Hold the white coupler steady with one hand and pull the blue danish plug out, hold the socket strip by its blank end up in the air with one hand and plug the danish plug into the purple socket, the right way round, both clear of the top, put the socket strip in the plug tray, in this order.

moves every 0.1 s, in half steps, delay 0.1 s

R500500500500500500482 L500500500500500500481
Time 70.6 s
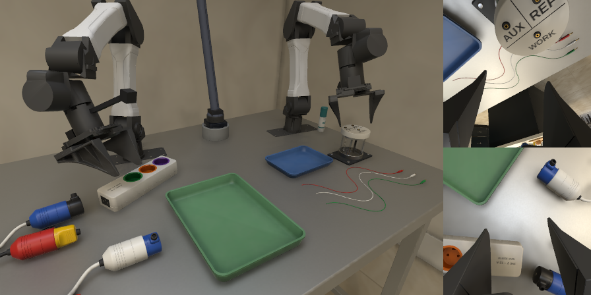C525 R454568368538588471476480405075 L595565426511593464591476465075

R500504492503494505500 L484494497495502496500
R500510479505486512500 L462484493490506493500
R500512458506474523500 L427474486480510490500
R502512438503464532500 L393462482474514488500
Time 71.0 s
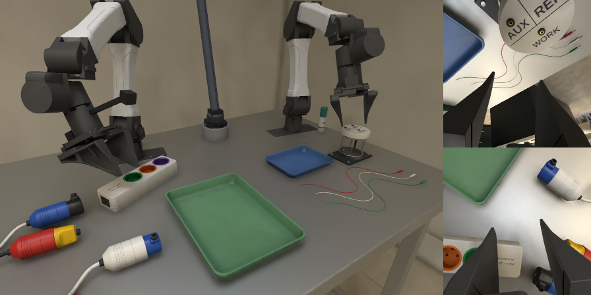C525 R454569367538589474478481404057 L592564426511592463589475463056

R502510423501454538500 L370448474466516488500
R501514419500446542500 L358434464459514490500
R497520420503442545500 L356440459460512494500
R496528424505440547500 L354452456463510497500
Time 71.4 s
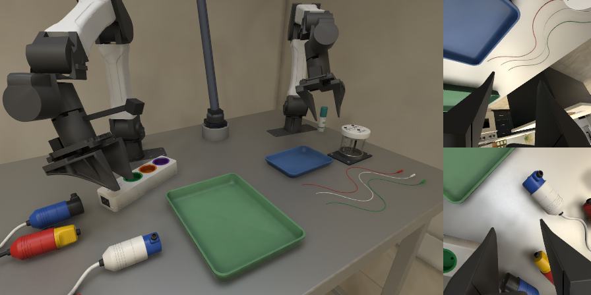C525 R455569354530593479499478402057 L571559423507587451581466452056

R495534434507440546500 L357452453462508501500
R494538444508442544500 L356448451461506505500
R492544456509448540500 L364450451462506509500
R491550466510454536500 L376450454462504514500
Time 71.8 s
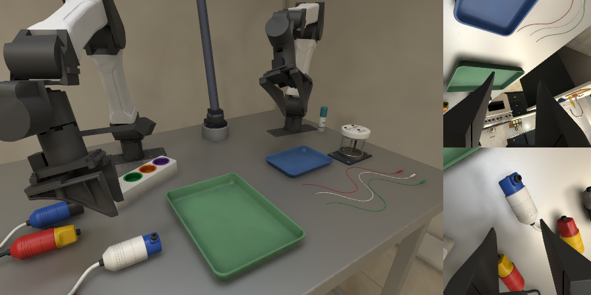C525 R457572341517597484528479406057 L548554420500580440574460447056

R490556476510462530500 L396450458464504516500
R492562485508472523500 L413454462470502516500
R491558495507480517500 L436462464475498513500
hold
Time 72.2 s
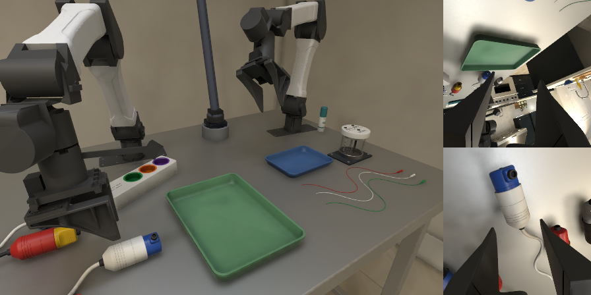C525 R457578336509599488544485411057 L534550418492573432573458447056

L475476474
R497520495
L489480482490496505500
R502530492499490504500
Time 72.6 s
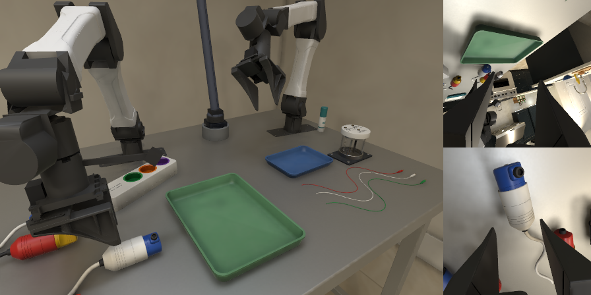C525 R456580336507599490547488412057 L531549416492570429574457448056

R509548490499482502500
R512570487499480502500
R510588486
R505594489502488501500
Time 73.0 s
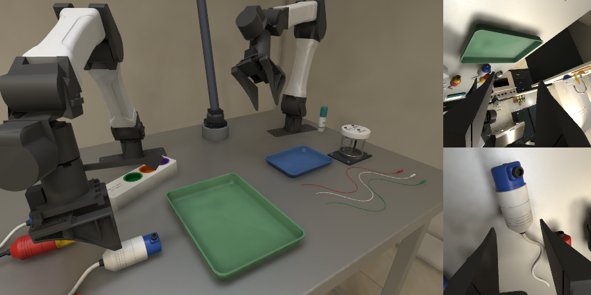C525 R456583335507599489551487415057 L531549416491570429574457449056

R503586490
R501566490
hold
hold
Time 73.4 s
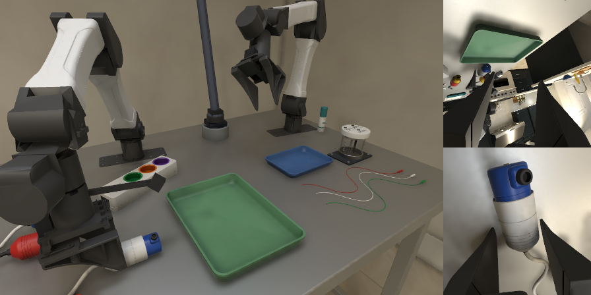C525 R456592334507599491553488416057 L531549416491570429574457449056

hold
R502526501500498500460
R501526502502498501460
R501524504502498501460
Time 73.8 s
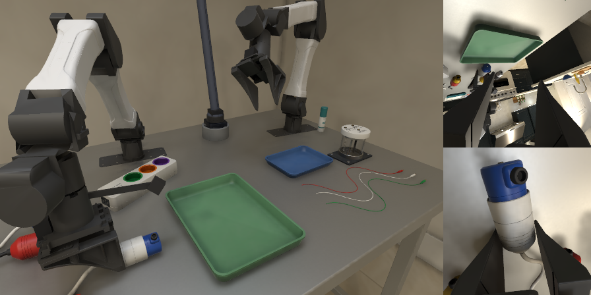C525 R456593333507599489553486416041 L531549416491570429574457449056

R501524504502498501490
R501524504502498501490
R500488506501498496490 L473486486492502506500
R501434511497498491500 L450492487493508510500
R500392535494498477500 L419490484489518516500
R500358569493498460500 L391484480484526520500
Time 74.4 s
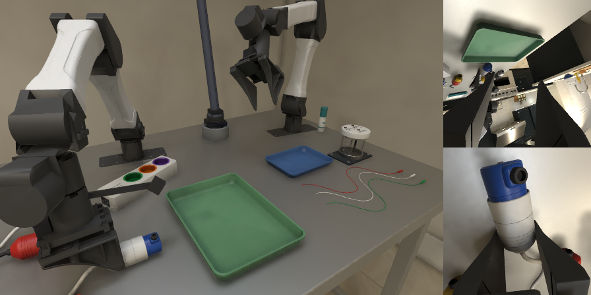C525 R456592334508599489553487416041 L529549416490570429574457447056

R500334592482498440500 L368476475479532527500
R498334612470498426500 L350468472474536530500
R502356626460494417500 L340464469471540533500
R509378630451490414500 L334460467471540535500
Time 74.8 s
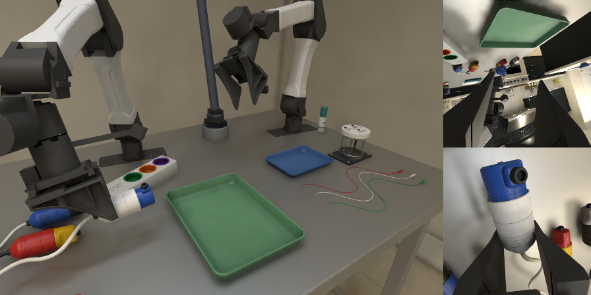C525 R453572345527594480546469417041 L514548415475564427570460441056

R513388623434488413500 L333456467468542536500
R513390617420488420500 L332452469468542538500
R512392612409488427500 L335448472468542538500
R509396609402488437500 L343446474468540536500
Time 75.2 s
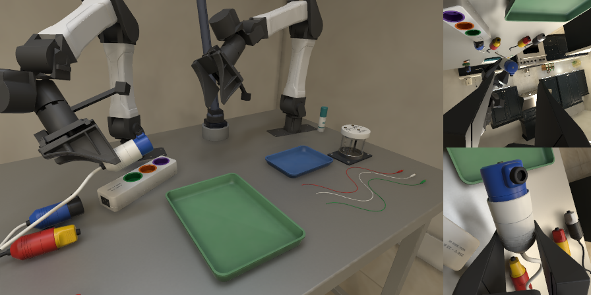C525 R451561366556573460527439426041 L495547413456552427565462434056

R510404605405490447500 L354446477469538535500
R509416601414492453500 L368444481469534533500
R512428591426492461500 L384446484472530529500
R512440579436490468500 L402450487476526524500
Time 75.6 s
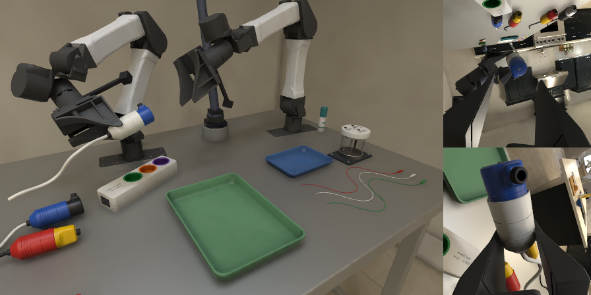C525 R449551380566539435509411456041 L478544410440539430559462429056

R515452563454490474500 L422454489481520521500
hold
hold
hold
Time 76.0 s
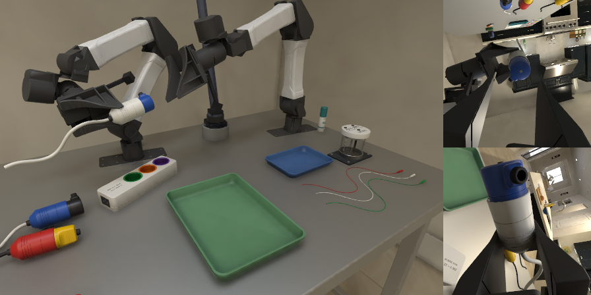C525 R449546387569520430504403476041 L470541409433530432557462427056

L471478498
hold
hold
R507494511 L470480487494510507500
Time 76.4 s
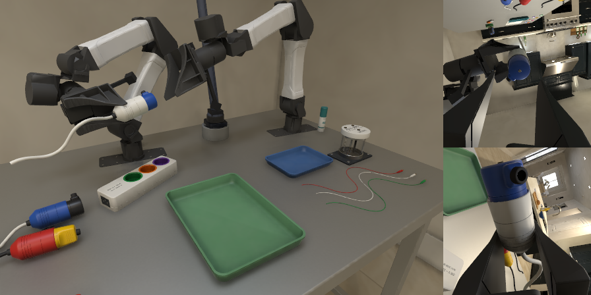C525 R450545388570517431503402478041 L470540409432529432557462427056

L464476466493514508500
L454476451495516511500
L445480440495516511500
L442490437495514509500
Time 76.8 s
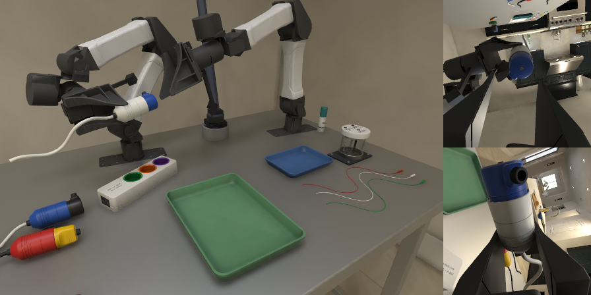C525 R450545388570517431503402479041 L467539406430527434555463426056

L438500444
L438510454
L446516463498508501500
L461512471
